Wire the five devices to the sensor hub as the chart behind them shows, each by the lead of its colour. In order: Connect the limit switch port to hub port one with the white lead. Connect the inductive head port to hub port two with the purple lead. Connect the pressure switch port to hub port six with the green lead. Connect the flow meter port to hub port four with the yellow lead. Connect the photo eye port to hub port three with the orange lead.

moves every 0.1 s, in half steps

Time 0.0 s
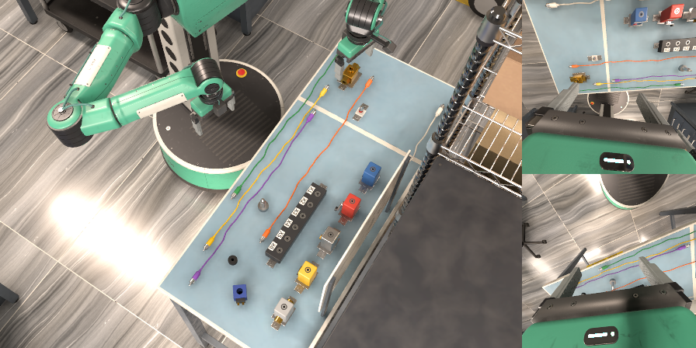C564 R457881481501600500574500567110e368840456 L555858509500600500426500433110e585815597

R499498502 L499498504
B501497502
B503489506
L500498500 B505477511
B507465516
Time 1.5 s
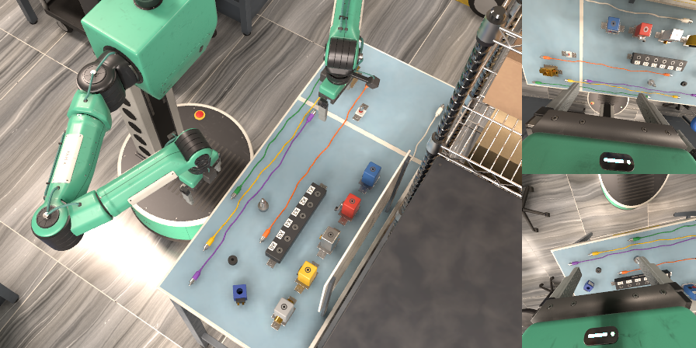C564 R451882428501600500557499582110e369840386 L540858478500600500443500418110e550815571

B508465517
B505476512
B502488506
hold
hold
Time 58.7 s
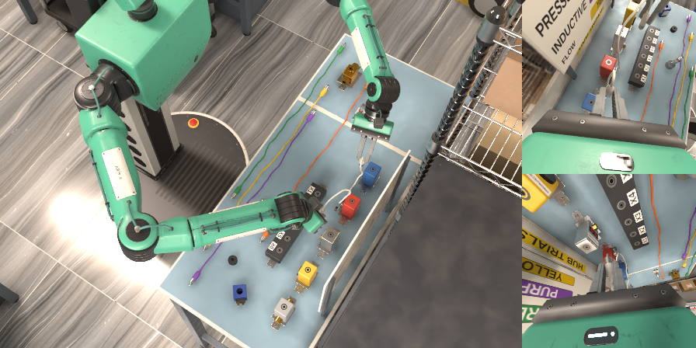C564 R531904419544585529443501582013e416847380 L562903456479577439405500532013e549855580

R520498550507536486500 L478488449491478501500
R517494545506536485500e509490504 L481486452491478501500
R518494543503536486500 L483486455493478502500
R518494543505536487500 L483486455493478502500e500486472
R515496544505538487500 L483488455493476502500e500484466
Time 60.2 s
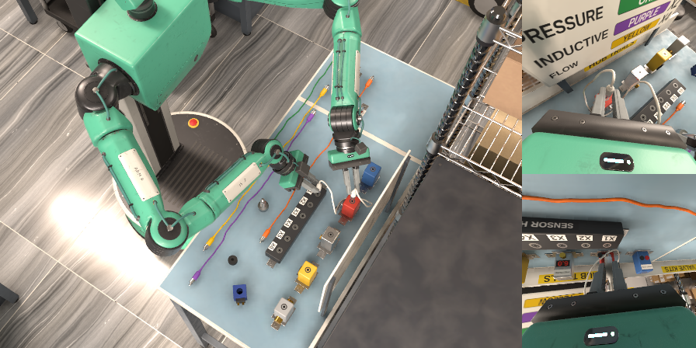C564 R531919445568571481527500596013e429866389 L556907434515568429402500480013e548852564

hold
hold
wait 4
R497500501 L499502502
R497504503 L502506501
R499510504e505502504 L502512501
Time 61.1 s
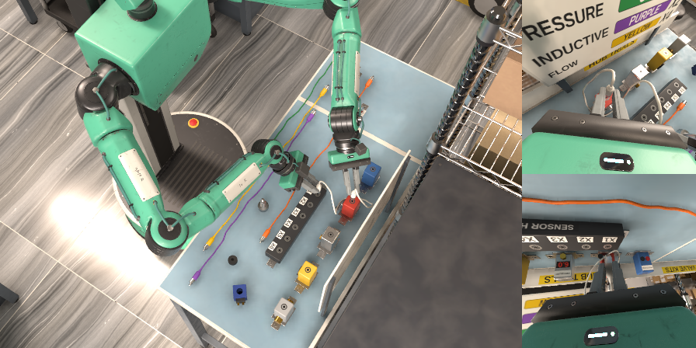C564 R531920445568571481527500596013e429866389 L556908434515569429402500480013e548853564

R499514504e505504504 L500514500
R499514504 L497514501
R497514503 L497514501e498506493
R497514501 L497514501e498504493
R497516501 L497516501
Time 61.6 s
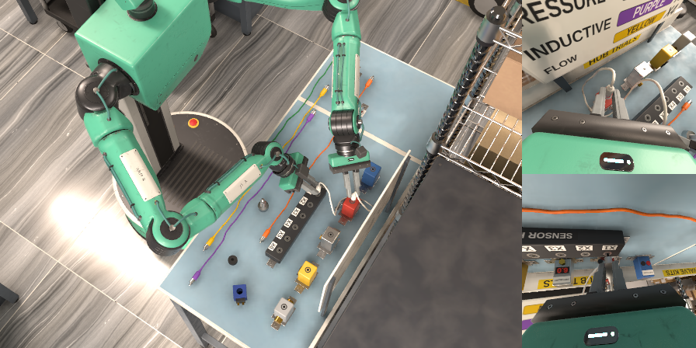C564 R531924445568571481527500596013e429868390 L556912434515568429402500480013e548855564

R497524501 L497524501
R497534501 L497534501
R498532499 L499530502
R498526499 L499524502
R497520501 L500520500
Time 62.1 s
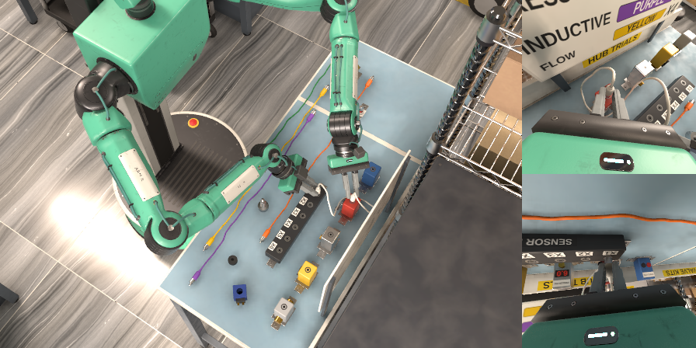C564 R531926445570569481527500596013e428871390 L556915434515566427402500480013e547857564

R497514501 L500514500
R497512501 L499512502
hold
hold
R497506501 L499506502
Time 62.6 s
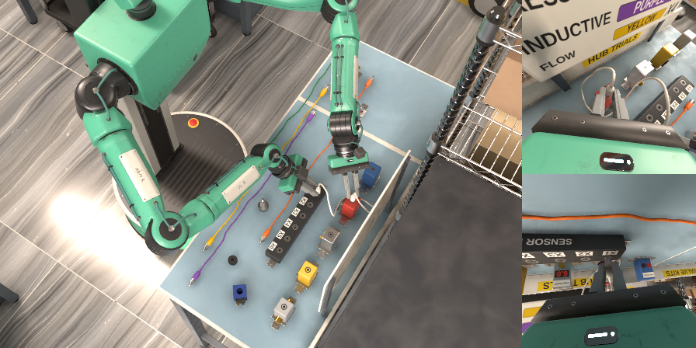C564 R531926445569570481527500596013e429870390 L556915434515567427402500480013e548857564

R497502501 L499502502
R497498501 L499498502
R497496501499500504510 L499496502502500501510
R497494501499500502508 L499494502502500501508
R499494502
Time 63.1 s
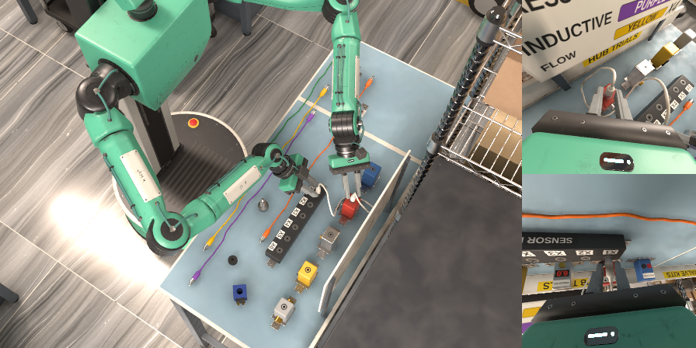C564 R531926445568571481526500596021e429870390 L557914434514569429402499480021e548856564

Re504490500
hold
hold
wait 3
L496500500
hold
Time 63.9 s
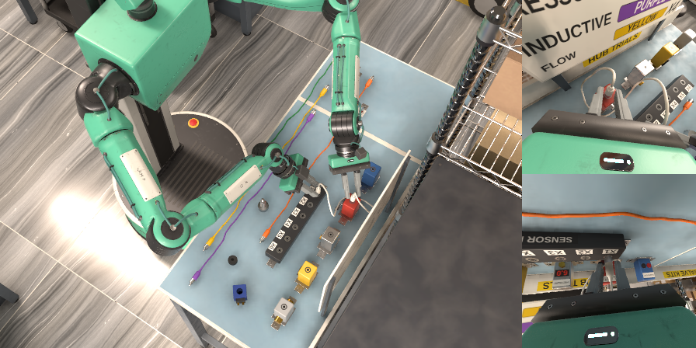C564 R531926445568571481526500596021e429868390 L556914434514569429402500480021e548856564

hold
hold
R490492503499498502500 L496490509
R481482506500496504500 L493482519504502500500
R468468511501492509500 L492470533510504502500
R459460512503490514500 L489462545515506501500
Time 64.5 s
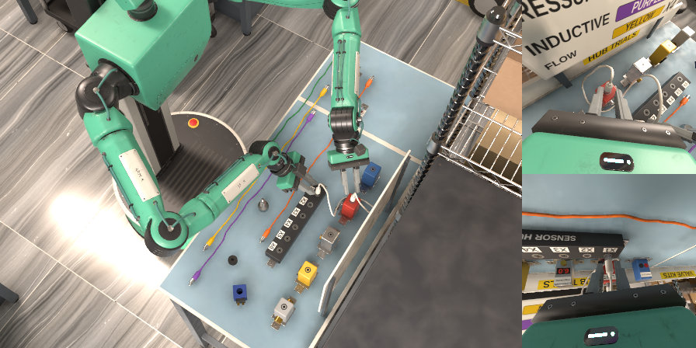C564 R527922446566574484523501597021e428866388 L555911437513571431402500481021e548853566

R454458515504484518500 L485460550520510503500
R453460517504480525500e490476492 L486462548526512504500e503450510
R453462512504478529500e492444486 L489464547529514502500e504450501
R453466506504478529500e494432487 L486468548529516502500e501458503
R450472492500478530500 L483476551531516503500
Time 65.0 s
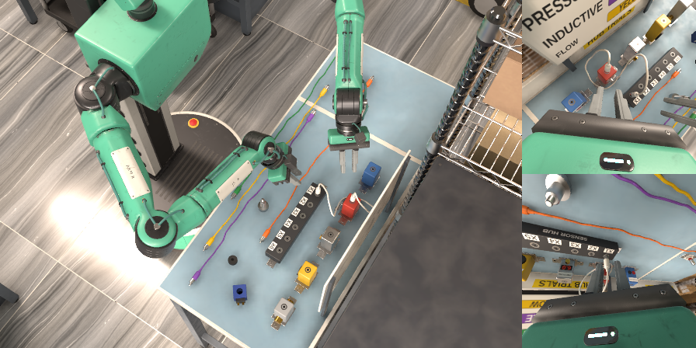C564 R515912449550587496506501600021e424852384 L552902450504585448400501493021e549840571

R444484479498476529500 L480484552532514501500
R439492462497476531500 L478492552531514497500
R437498451495478530500 L478500554531514497500
R436500448493478529500 L478502554531514497500
R436502448493476529500e468478488 L477500555531514497500
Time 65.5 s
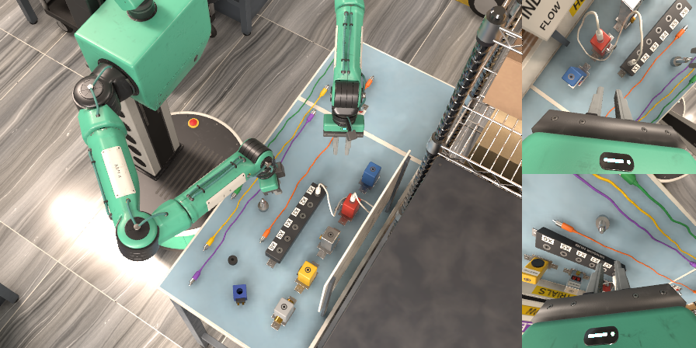C564 R499911439524597501484504599021e415845380 L547900464500596473400502507021e549833571

R437500446493476529500e472476489 L479498556531514497500e497486490
R437498446493478529500 L479500556531514497500e496478488
R437498446493478529500 L477500555531514497500e496478483
R437498446491478529503 L478496554529514496503e496478483
R437500446489478530500 L480504554529514496500e496482488
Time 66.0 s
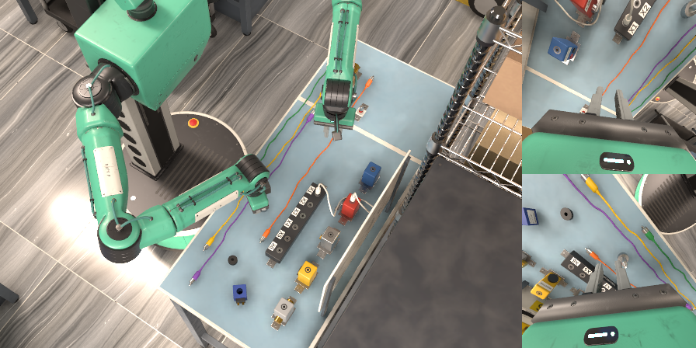C564 R483911424498600497462502593024e406839377 L541900478502600501402502520024e548827569

R437502446489476530504 L481508557530514494504
R437506445486476527500 L481516557531514492500
R438510443483478523504 L480524554529514490504
R438512443481478523500 L480530552528514489500
R439516441480478525504 L482532553528514489504
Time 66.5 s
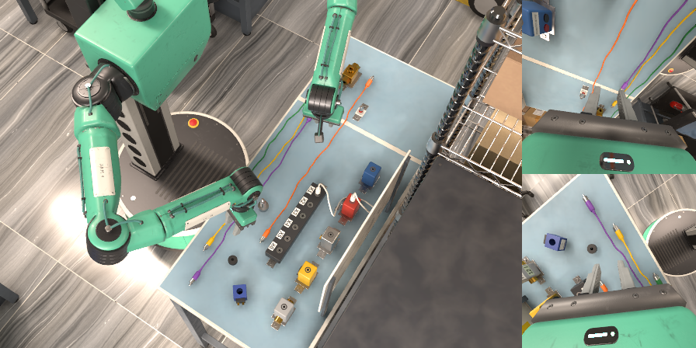C564 R466913409477595481443503582032e400838376 L536906493512596527406502533032e547825565

R441516441478476524500 L483534556528514487500
R443514442479476522504e487494500 L483534556528514487504
R440514443479478522500 L482532553528514487500e496508466
R442512444479478522504 L482532553528514487504e495506462
R443512442479478522500e480506497 L483530551528514489500e494510459
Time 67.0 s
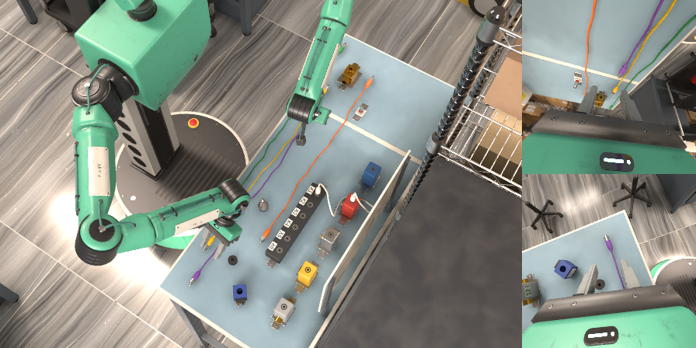C564 R451918393465583457426503567044e395836375 L532915507527584548411503546044e546826558

R444516445481478523500e478512496 L481534551528514489500e494518464
R453512455483480517500 L486528544523512489500e495518468
R466508466486484514500 L487522534516510491500e496516475
R479506482 L492514521508506495500e497512484
R491506495497496503500 L496510509504502500500e499508491
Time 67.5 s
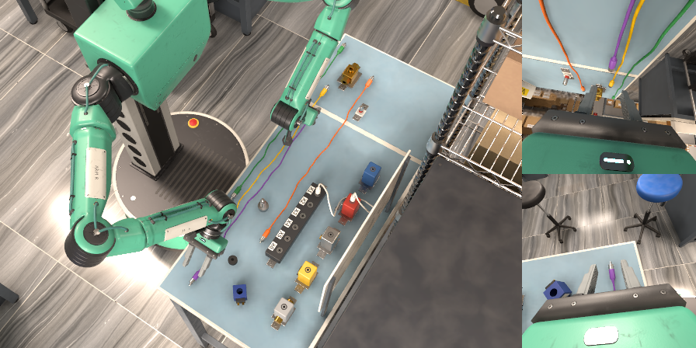C564 R440921381461571441417500555044e390838374 L529922516539571558416501555044e545830550

R498502499 L500504504
hold
hold
hold
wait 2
R500496504 L501498503
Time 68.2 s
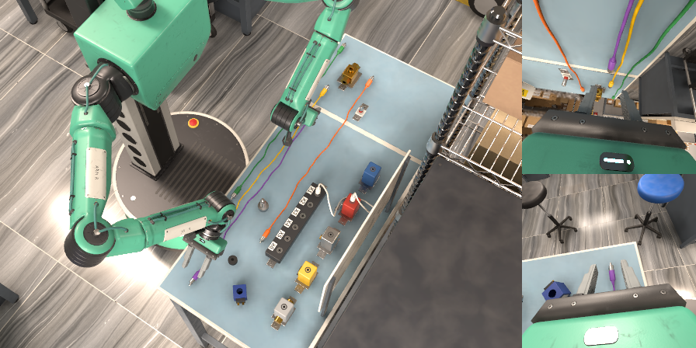C564 R440922381462571441416500554044e390838374 L529923516539571559416500555044e545830550

hold
hold
hold
R500512504499500502482 L499512502500500500481
R500530504499500502480 L499528502500500500479
R501544503 L500542500
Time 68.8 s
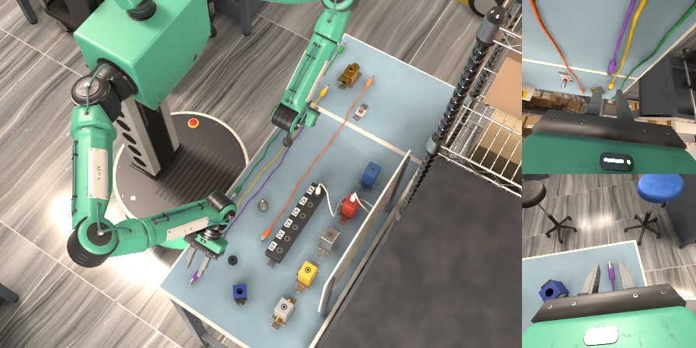C564 R440925382461570441416499554024e392839374 L529925516539571559416500555023e545832550

R499552502 L500546500
R499546502 L499542502
R499536504 L499534502
R499522502 L499522502
R499512502 L499514502
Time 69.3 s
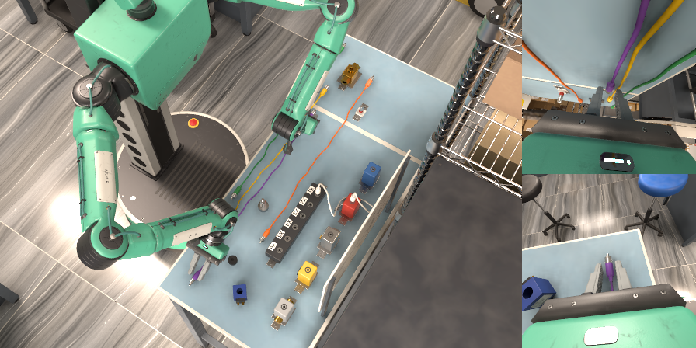C564 R441936382461570441416499554024e395845375 L529935516538571559416500555023e545840547

hold
hold
R499498502501500498476 L499498502498500499477
hold
hold
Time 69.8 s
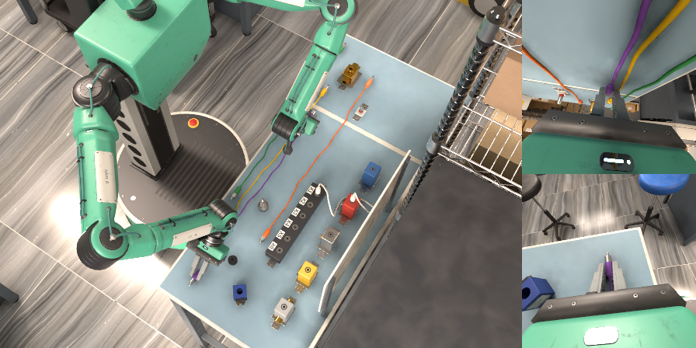C564 R441937382461571441416500554013e395846375 L529936516539571559416500555013e545840547

hold
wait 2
R501482503 L499484502499500502500
R501462503503500497500 L499464502497500503500e502472511
R503436503508502495500 L500436500492500504500e505452527
R504412501511502493500e458456497 L501414498489500507500e505438543
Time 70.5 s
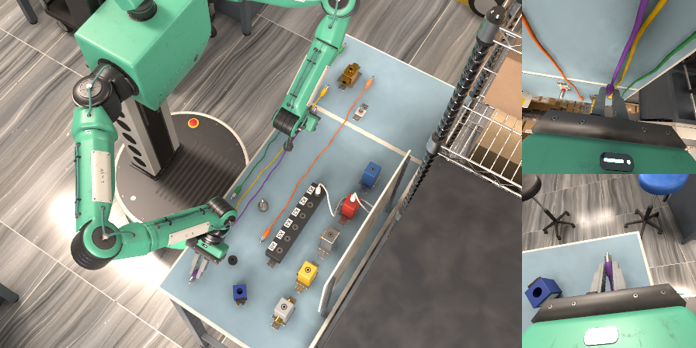C564 R441930382463573443416500555013e391842374 L530929516538573557416500555013e545834550

R506398502511500493500e454448498 L503400499488498508500
R507394503512500492500 L503394499488498508500
R510396502512500492500 L506398496486500508500
R514404497514500490500 L510406491486500510500
R531424486519500488500 L527424480482500513500
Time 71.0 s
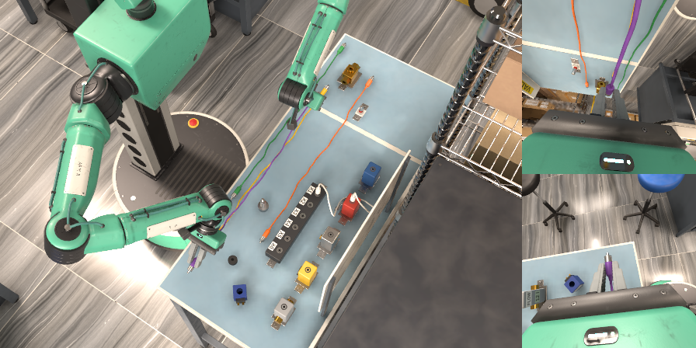C564 R443903381469582452416500554013e377831374 L531903514531583547416500555013e546817566

R550446476523502485500 L542448469477500515500
R568468466526500482500 L559472456472500517500
R579484459529500481500e519494501 L571486448470500518500e504514540
R583490456531500480500e528496500 L574490445469500520500e504520529
R584488457530500477500e534502500 L572490444467500520500e506526524
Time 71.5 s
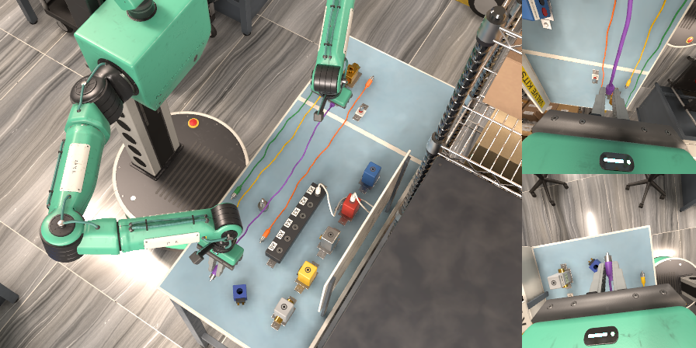C564 R461895372483595476416499555013e379829375 L546894502516596525416499555013e546818577

R584488457530500477500e539506500 L572490444467500520500e507530515
R584488459530500477500e547510500 L570490443467500520500e507532503
R582488458529500479500e553512501 L569490442467500520500e507536498
R580490464529502479500e557516502 L559490439467498520500e506536489
R572494484529504479500e552522503 L533496434468496518500
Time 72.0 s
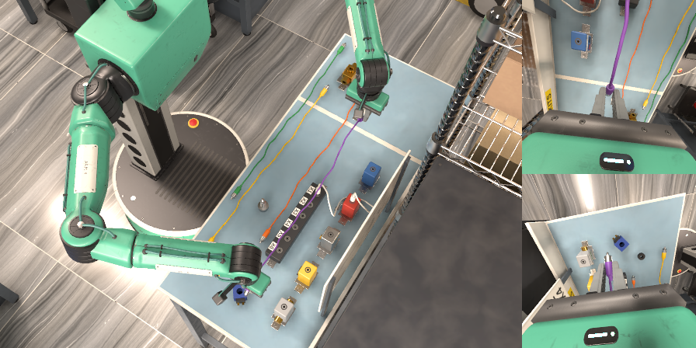C564 R484892361502600504416499555013e390831375 L565892486497600496416499554013e548826579

R563498504528506476500e538524501 L504500427468492516500
R552502526527508478500e523522502 L472502421467488515500
R544502542527510478500 L451504415467486515500
R541504550527510478500 L441506414468486516500
R542506548527510478500 L439506413468486516500e502538473
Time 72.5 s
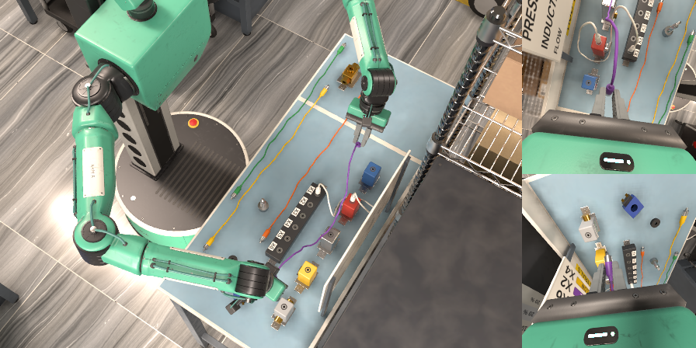C564 R498892367523593528421501561013e395837375 L559893464485593467411501545013e549835574

R544506547527510478500 L441506414468486516500e500534470
R543504546526512478500 L442504416469484514500e499532474
R538504540520514480500 L448506429472480511500e499528474
R532504533516516485500 L453508442478476509500e499520480
R527504525511520489500 L462512458483470504500e499506480
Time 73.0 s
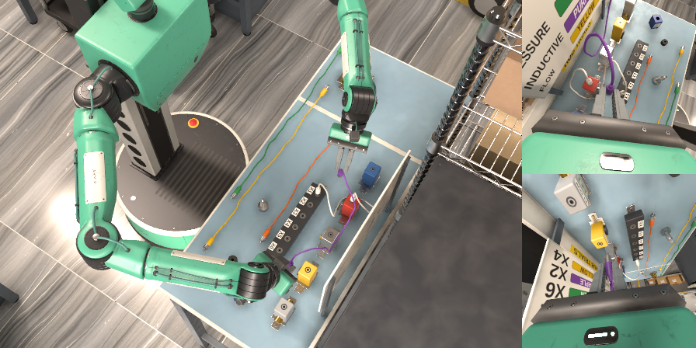C564 R509895377542580543428500570013e394844375 L545895443483579442404501529013e549841568

R523508517507524492500 L470516472489466502500e498490482
R521510512505524493500 L474516478491464501500e496480475
R521510512503524493500 L475516480494464500500e495480468
R522508510503526493500 L474516479494464500500e494484466
R520508510504526495500 L475516482492462499500
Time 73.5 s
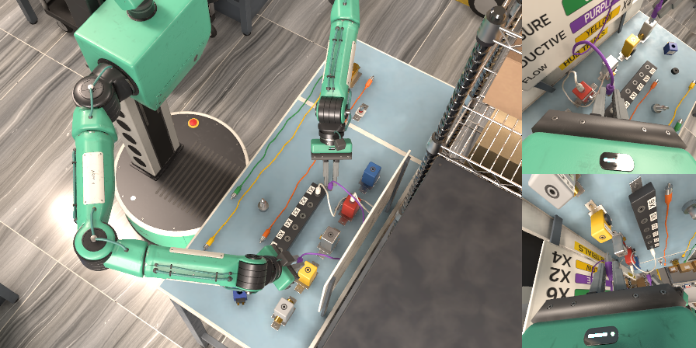C564 R516898381557574536446501584013e392846374 L538900436503574433400501497013e548836562

R519508511504526495500 L475518482492462499500
R519510511502524494500 L474522484493462502500
R516518508502524494500 L471534493494462500500
R513526505501524496500e508496501 L469546503496464500500e492556469
R507532503501524498500 L469558514498466499500e490560471
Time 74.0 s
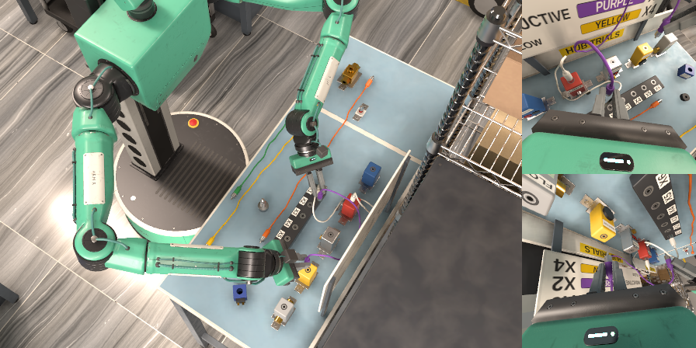C564 R520903382566571524467500594013e391846374 L531908433526571434407500463013e546847554

R506532502498522499500 L469562520498468499500e487562472
R504532501498516499500 L474552518498474499500e489552479
R502522501500510500500 L482538513500484500500e491534484
R500514500 L495524509
R499506502 L498510506500498500500
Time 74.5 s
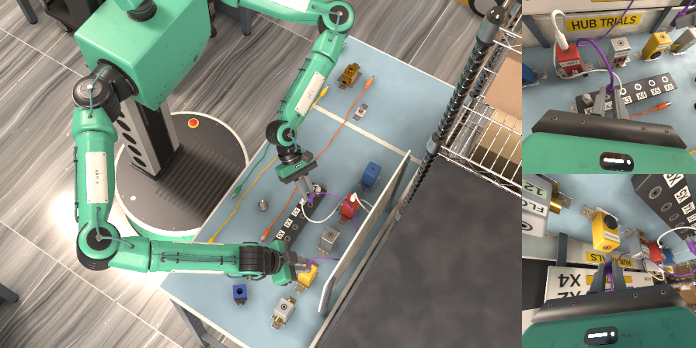C564 R521910381569571515479500598013e393845374 L525920436538570440416500446013e544858549

L500502504
L499500502
hold
hold
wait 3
R499500504 L499502504498500499500
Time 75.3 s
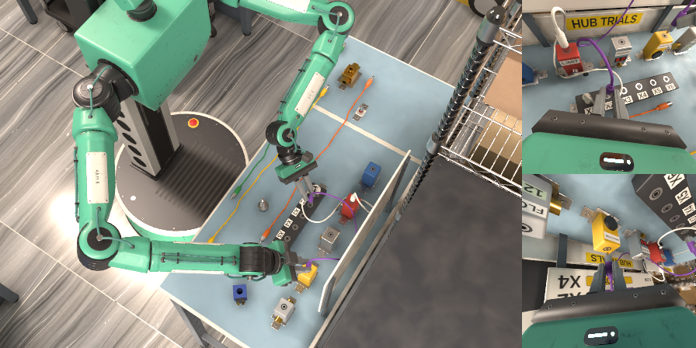C564 R521910382569571515479500598013e393846374 L525921436539570440416500446013e544858549

R500502504 L499506504496500499500
R500504504 L499510504
R501508503 L500512504498500499500
R499512502 L501516503
R499516504500502500500 L499518502
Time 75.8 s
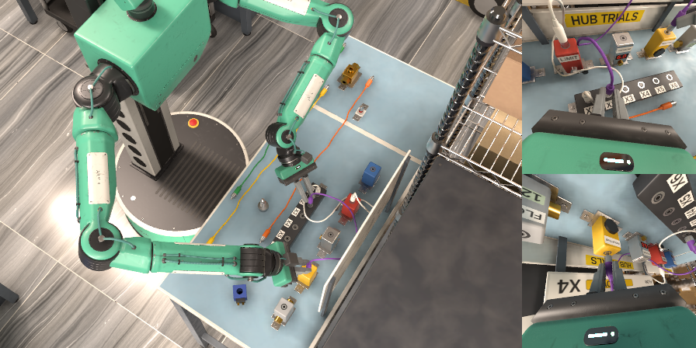C564 R522913382569570515479500598013e394847375 L525924436539569439416500446013e544861550

R499522504 L499524502
R499532504 L499534504e496514494
R499532502 L499534502e496514494
R501528503 L499530502e496512494
R501520503 L499520502505500504500
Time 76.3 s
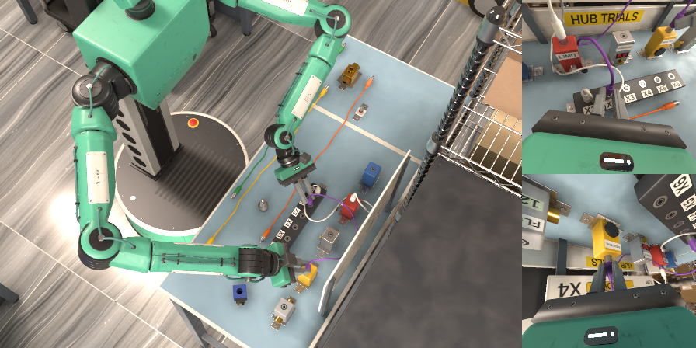C564 R521915382571569514480500598013e394849375 L525926436541566437416500446013e543864549

R499514502 L499514502
R499512502
L499512502
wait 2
R501506503 L499508502
R501502503 L499502502
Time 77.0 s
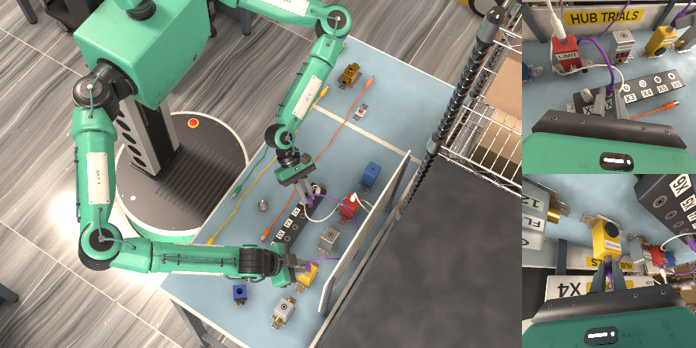C564 R521915382570570515480500598013e394849375 L525926436540567438416500446013e543863549

R499498504 L499498502
R499494504499500502510 L499496502502500501510
R499494504497500501508 L499496504500500500508
hold
hold
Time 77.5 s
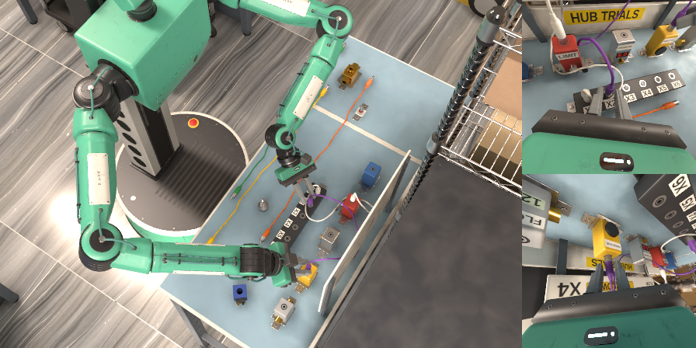C564 R521914382569571514480500598021e394847375 L525926436540568439416500446021e543862549

hold
hold
R493490502499498502500 L495492509502502501500
R483480500500498504500 L489482517503504503500
R469468497499496508500e482480497 L482470530507506505500
R456462496495492513500e478472496 L477462538512510507500
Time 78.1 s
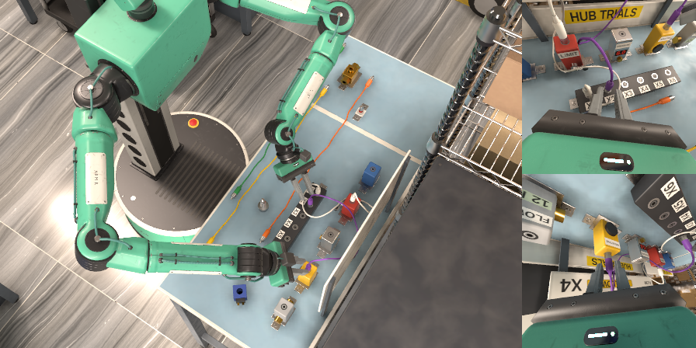C564 R518911381567573515478500598021e391845374 L523923439536571440414500448021e545859552

R451458494493490519500 L471458543518514509500
R451460494493488525500 L471462544524518511500e510438514
R454460498493486529500 L474466546527520512500e508434514
R456464503491486529500 L481470551529522513500e507438515
R459476519489486528500e510484502 L493476566528522511500e507446533
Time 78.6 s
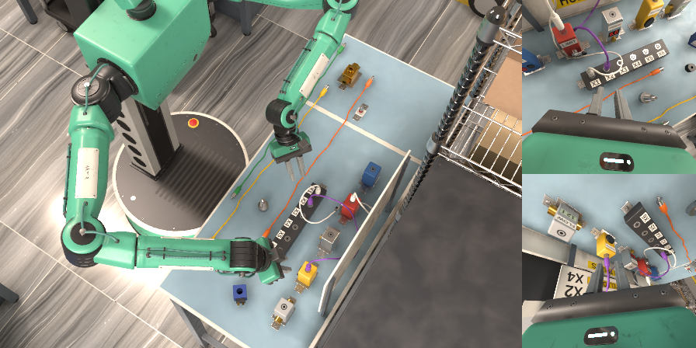C564 R505901380547587516467501594021e387836374 L516913451520585452407501463021e547843557

R463484535488484527500e522478504 L505484583529522507500
R468492552486484527500e528466506 L519492599530522505500
R469496559486486527500e536470507 L528498609532520506500
R470500563485486529500e536474507 L533500613533520504500
R470500563485486529500e541474509 L534504613531522503500
